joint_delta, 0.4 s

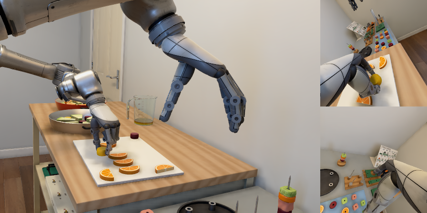R joints -4 95 25 89 -110 83 -139, 502 -663 272, 0 0 -100, 71 -71 0, 104, tips 9 -10 133, 25 112 135, 7 113 135, -11 113 131. L joints 73 19 -78 112 49 -60 42, 484 -205 62, 0 -1 -100, -34 94 0, 17, tips 15 -27 134, 17 -74 135, 7 -47 77, -11 -44 69. Torso joints 714. Base. Camera 187 -1065 385, 49 85 -19, 87 -49 7

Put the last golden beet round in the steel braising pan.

R500500499500500500501500 L502599541593497429599484t500488498i501510498m500500496r500500496 B500500500
